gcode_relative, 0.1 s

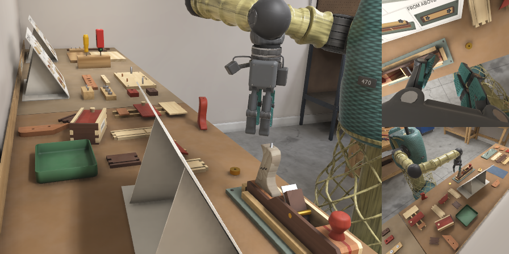R 693 66 1044, -1 0 -100, -76 -65 1, 56. Base. Camera 1277 674 1324, -52 -79 -34, -84 54 3

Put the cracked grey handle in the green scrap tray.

G91 G1 X3.4 Y11.6 Z6.0 A-0.3 B-0.3 C-10.0 S56.0
